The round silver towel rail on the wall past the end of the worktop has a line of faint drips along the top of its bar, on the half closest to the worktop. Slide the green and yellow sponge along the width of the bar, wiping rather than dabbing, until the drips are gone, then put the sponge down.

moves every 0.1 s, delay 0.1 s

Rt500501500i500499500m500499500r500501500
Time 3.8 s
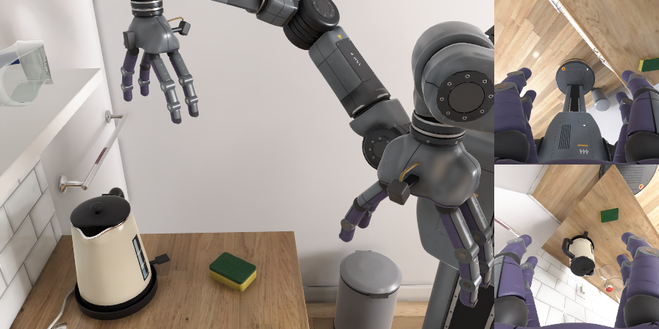C530 R453587467500600500571500430151t522413676i522587676m478587676r478413676e538557518 L555603363500600500429500570151t522588676i522412676m478412676r478588676e652558325

R503503497500497500500t500509500i500491500m500491500r500509500
R508509494501493500500t500512500i500488500m500488500r500512500
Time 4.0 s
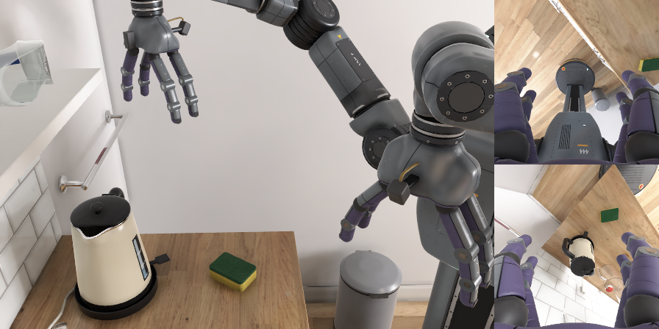C530 R453587467500600500571500430151t522413676i522586676m478586676r478413676e538557518 L555603363500600500429500570151t522588676i522412676m478412676r478588676e652558325

R513516490502488500500t500511500i500489500m500489500r500511500
R516521487503484500500t500508499i500490499m500490499r500510499
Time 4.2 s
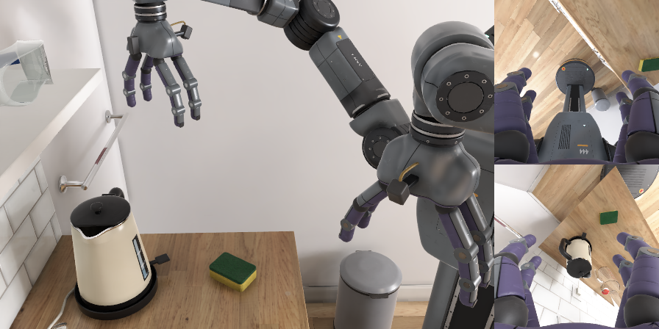C530 R455590465500600501576501435135t522423676i522577676m478577676r478423676e539558519 L555603363500600500429500570151t522588676i522412676m478412676r478588676e652558325

R517523486503482500500t500505500i500489500m500489500r500511500
R517524486503482500500t500505500i500489500m500489500r500511500
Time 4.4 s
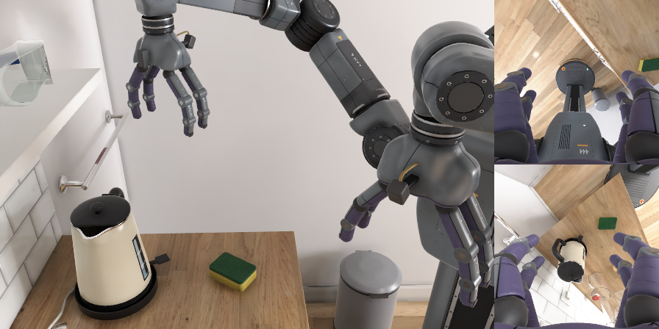C530 R459595462499600504584503446125t522427676i522571676m478571676r478429676e539559522 L555603363500600500429500570151t522588676i522412676m478412676r478588676e652558325

R515525487503482500500t500506500i500495500m500495500r500505500
R515525488502482500500t500508500i500496500m500496500r500504500
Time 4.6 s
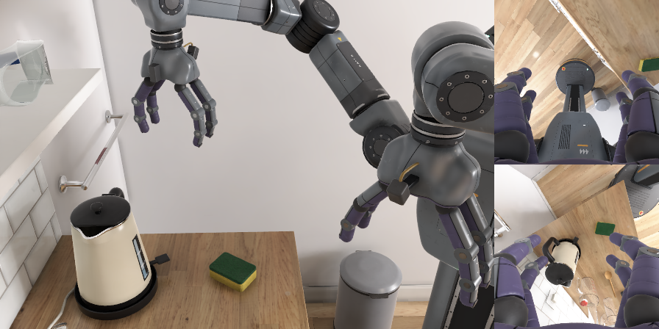C530 R462600459498600506591504459115t522430676i522565676m478565676r478435676e539561524 L555603363500600500429500570151t522588676i522412676m478412676r478588676e652558325

R515525488502482500500t500501500i500499500m500499500r500501500
R515526488503482500500t500503501i500487500m500487500r500513500
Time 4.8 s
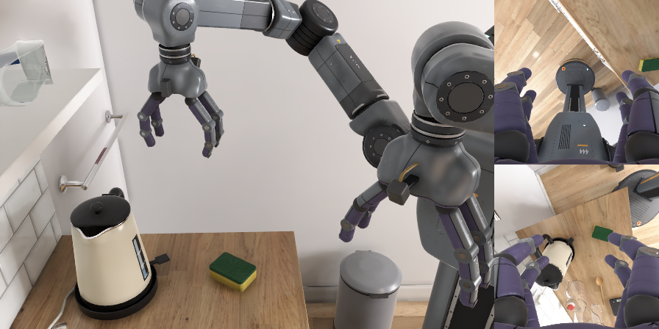C530 R466606456497600507596505472109t522435676i522564676m478564676r478436676e539563526 L555603363500600500429500570151t522588676i522412676m478412676r478588676e652558325

R515526488503482500500t500501500i500498500m500498500r500502500
R515526488502482500500t500505500i500494500m500494500r500506500
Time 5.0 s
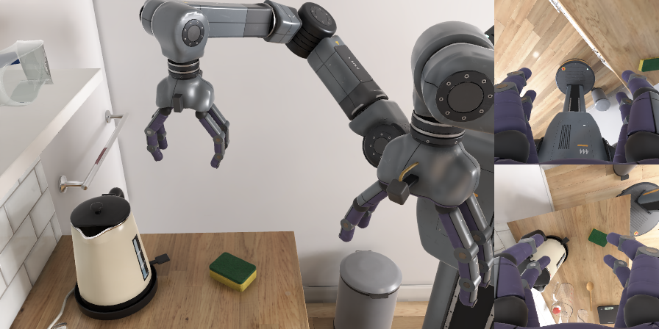C530 R469612454496599510599506486104t522435676i522558676m478558676r478442676e539565527 L555603363500600500429500570151t522588676i522412676m478412676r478588676e652558325

R514526488502483500500i500505500m500505500r500495500
R514527489503483500500t500502500
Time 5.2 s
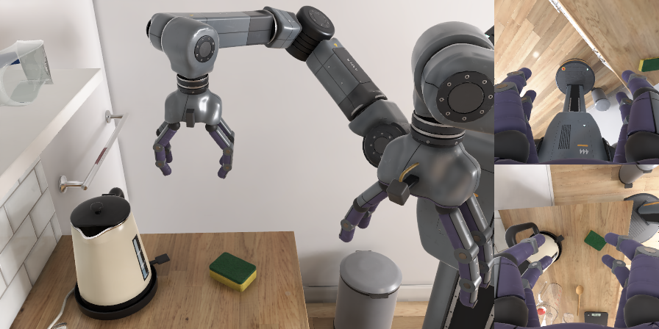C530 R472618451494599511600506500101t522438676i522558676m478558676r478442676e538568529 L555603363500600500429500570151t522588676i522412676m478412676r478588676e652558325

R514527490503482500500
R513527489503482500500
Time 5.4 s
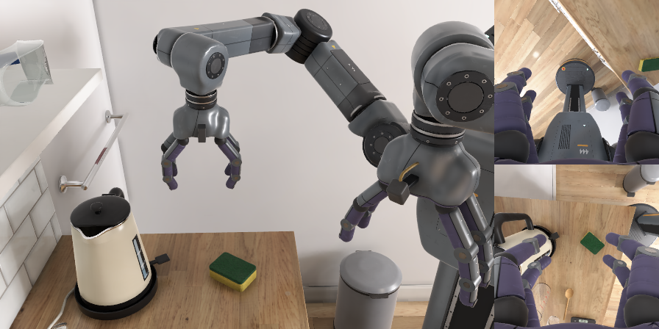C530 R475624449492599513599506514102t522439676i522561676m478561676r478439676e537569530 L555603363500600500429500570151t522588676i522412676m478412676r478588676e652558325

R513528489503482500500
R513528490502482500500
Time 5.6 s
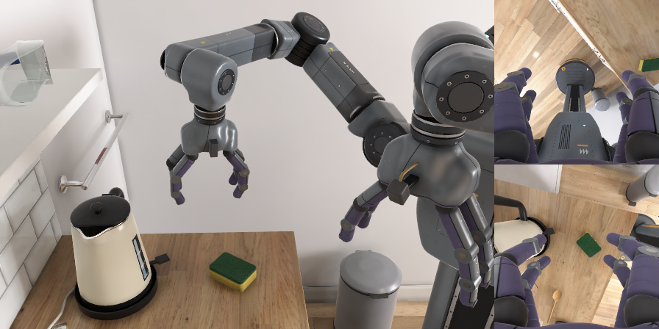C530 R478630446490599514596506528103t522439676i522561676m478561676r478439676e536571530 L555603363500600500429500570151t522588676i522412676m478412676r478588676e652558325

R513528490502482500500
R512528490503482500500
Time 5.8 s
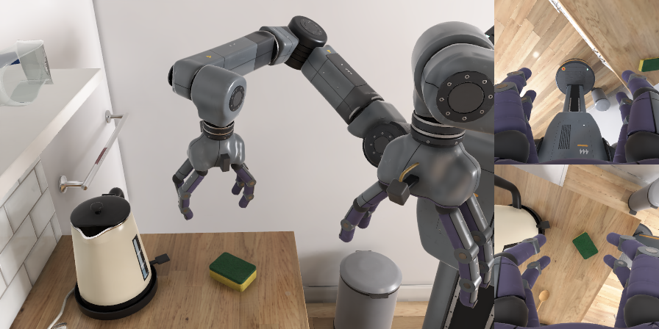C530 R481637444488598514591505542103t522439676i522561676m478561676r478439676e534574531 L555603363500600500429500570151t522588676i522412676m478412676r478588676e652558325

R512528491503483500500
R512528491502483500500
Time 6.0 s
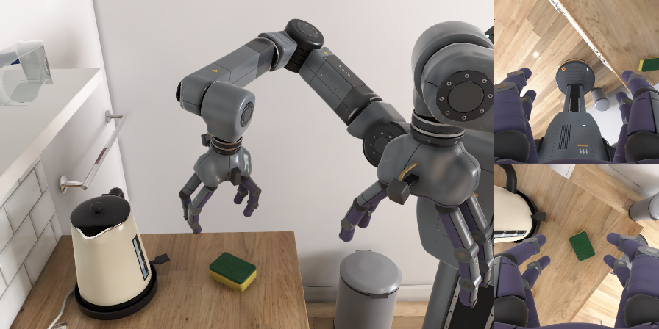C530 R483643442486598515584504554103t522439676i522561676m478561676r478439676e532576531 L555603363500600500429500570151t522588676i522412676m478412676r478588676e652558325

R512529491502482500500
R511529491503482500500
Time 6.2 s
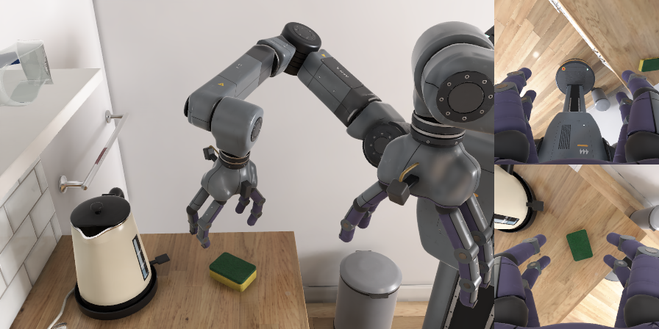C530 R486650440484598515576503565103t522439676i522561676m478561676r478439676e531577531 L555603363500600500429500570151t522588676i522412676m478412676r478588676e652558325

R510525492503484500500
R508520494502487500500
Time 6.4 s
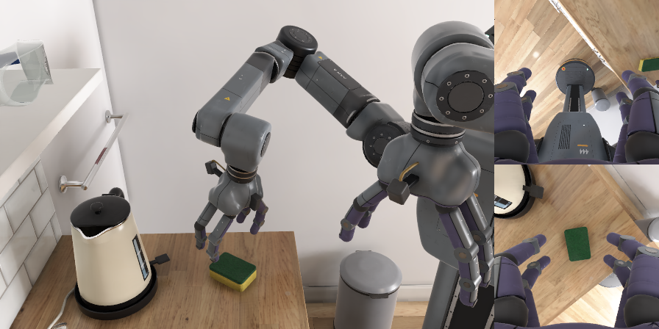C530 R488656438482597515566501575103t522439676i522561676m478561676r478439676e529579530 L555603363500600500429500570151t522588676i522412676m478412676r478588676e652558325

R505513497501492500500
R502505499
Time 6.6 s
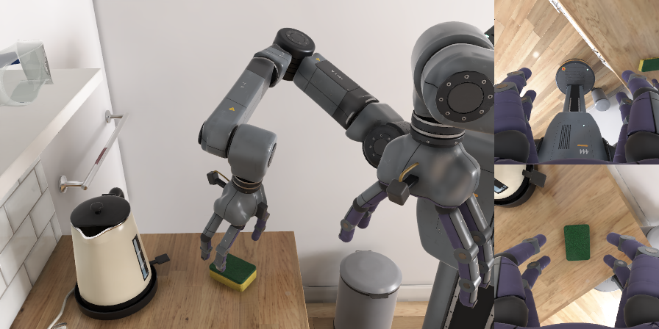C530 R490660437481597515559499581103t522439676i522561676m478561676r478439676e527580529 L555603363500600500429500570151t522588676i522412676m478412676r478588676e652558325

hold
hold
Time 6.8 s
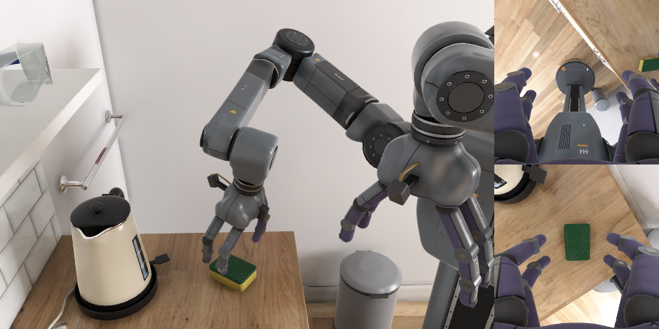C530 R490661437480597515558500581103t522439676i522561676m478561676r478439676e527581529 L555603363500600500429500570151t522588676i522412676m478412676r478588676e652558325

R500502500t500502500
R501510500t500511500i500492500m500492500r500508500
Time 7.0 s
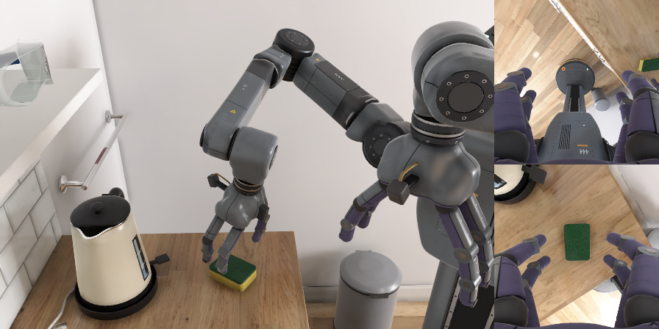C530 R490661437480597514558500581103t522439676i522561676m478561676r478439676e527581529 L555603363500600500429500570151t522588676i522412676m478412676r478588676e652558325

R501520500t500513500i500489500m500489500r500511500
R501530501i500489500m500489500r500511500
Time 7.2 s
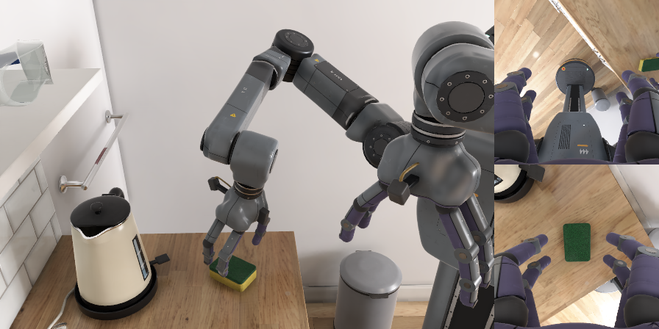C530 R490664437480597515558500581094t522445676i522558676m478558676r478442676e527581529 L555603363500600500429500570151t522588676i522412676m478412676r478588676e652558325

R500535501i500489500m500489500r500511500
R500529500t500502500i500488500m500488500r500512500
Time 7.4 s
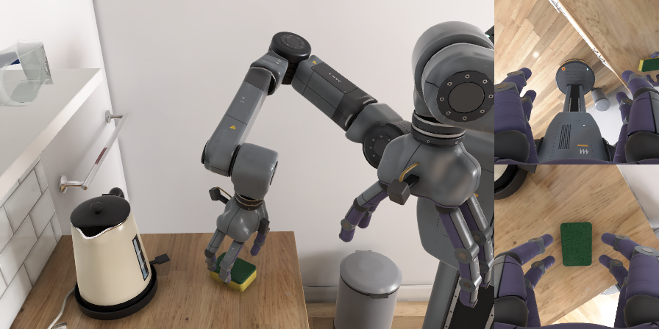C530 R490672437481597515558499581081t522451676i522551676m478551676r478449676e525583529 L555603363500600500429500570151t522588676i522412676m478412676r478588676e652558325

R501518500t500507500i500488500m500488500r500512500
R501509500t500511500i500488500m500488500r500512500
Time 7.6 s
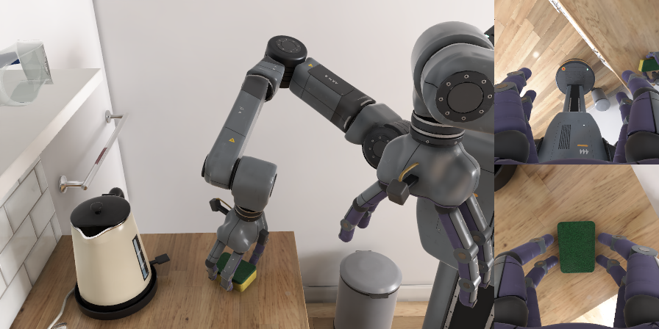C530 R490678437481597515558499581073t522452676i522544676m478544676r478456676e523585528 L555603363500600500429500570151t522588676i522412676m478412676r478588676e652558325

R501505500t500512500i500488500m500488500r500512500
Rt500512500i500488500m500488500r500513500
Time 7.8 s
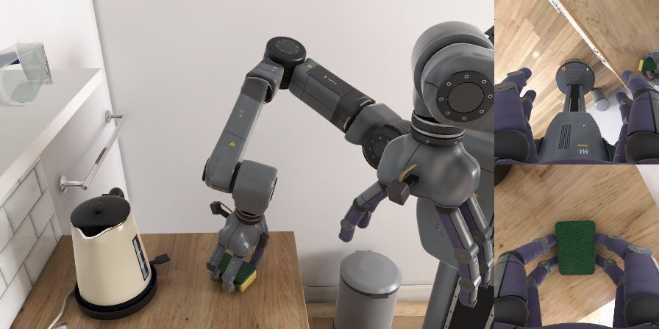C530 R490679437481597515558500581060t522459676i522538676m478539676r478461676e523586528 L555603363500600500429500570151t522588676i522412676m478412676r478588676e652558325

R500502500t500512499i500494499m500494499r500506499
Rt500507499i500493499m500499499r500502499
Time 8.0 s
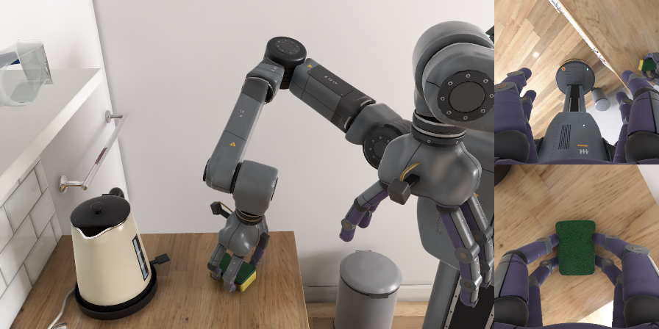C530 R490679437480597514558500581051t522464677i522534677m478535677r478464677e523586528 L555603363500600500429500570151t522588676i522412676m478412676r478588676e652558325

Rt500503499m500494499r500506499
Rt500506498i500488498m500488498r500512498
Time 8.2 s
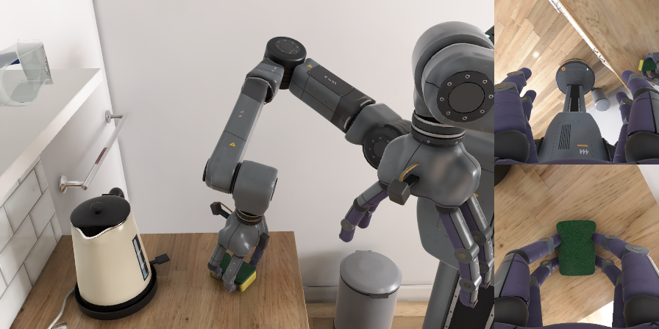C530 R490679437480597514558500581048t522467676i522534676m478536676r478464676e523586528 L555603363500600500429500570151t522588676i522412676m478412676r478588676e652558325

Rt500510497i500483496m500482496r500517496
Rt500511497i500483495m500482496r500517496
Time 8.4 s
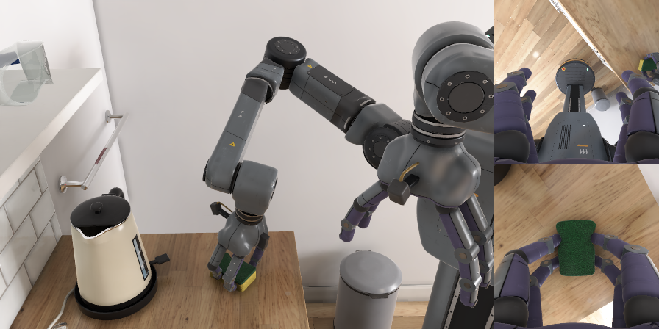C530 R490679437480597514558500581045t522467676i522532676m478533676r478467676e523586528 L555603363500600500429500570151t522588676i522412676m478412676r478588676e652558325

Rr500515496
Rt500509498i500487497m500487497r500513497
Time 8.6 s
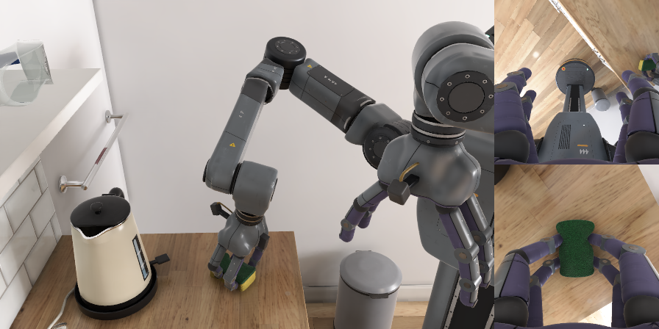C530 R490679437480597514558500581037t522470675i522527675m478528675r478471675e523586528 L555603363500600500429500570151t522588676i522412676m478412676r478588676e652558325

Rm500488497r500513497
R500499500t500508498
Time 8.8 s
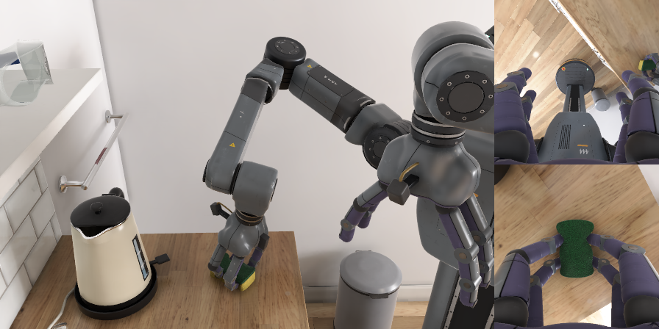C530 R490679437480597514558500581034t522472675i522525675m478526675r478473675e522586528 L555603363500600500429500570151t522588676i522412676m478412676r478588676e652558325

R500493501
R498486502t500506499i500492498m500492498r500508498
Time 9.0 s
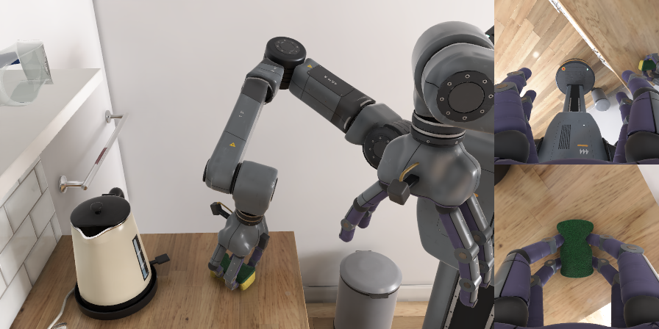C530 R490679437481597514558500581032t522473675i522524675m478525675r478474675e523586528 L555603363500600500429500570151t522588676i522412676m478412676r478588676e652558325

R494477508t500503499i500496499m500496499r500504499
R490470515500499500500t500502500i500497500m500497500r500503500
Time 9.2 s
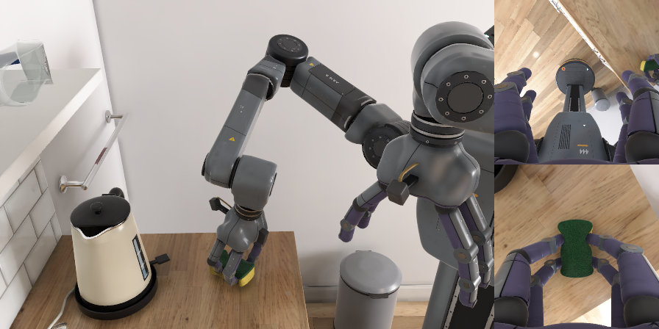C530 R490675438480597514558500581032t522472675i522524675m478526675r478474675e524584528 L555603363500600500429500570151t522588676i522412676m478412676r478588676e652558325

R484468524500497501500
R477468531500495501500
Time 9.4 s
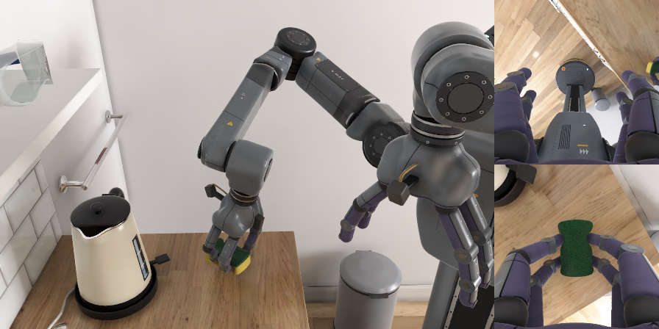C530 R487668442480597514557500582036t522471676i522527676m478528676r478471676e529581531 L555603363500600500429500570151t522588676i522412676m478412676r478588676e652558325

R473471536501493502500
R471476538501492502500t500505499i500493498m500492498r500508498
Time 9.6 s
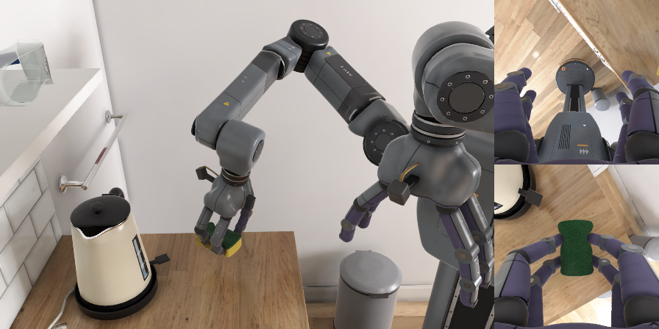C530 R481661450478597513553501585038t522470676i522527676m478529676r478470676e537577535 L555603363500600500429500570151t522588676i522412676m478412676r478588676e652558325

R470480539501492502500t500506499i500492498m500491498r500509498
R469482539502492503500t500507498i500491497m500490497r500510497
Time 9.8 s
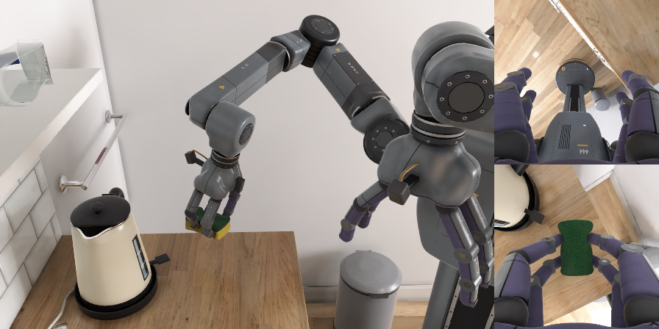C530 R474656458476596512548501588037t522470676i522527676m478529676r478471676e544575538 L555603363500600500429500570151t522588676i522412676m478412676r478588676e652558325

R467483538502492503500t500507498i500490497m500489497r500511497
R466484538501492502500t500508498i500488497m500488497r500512497
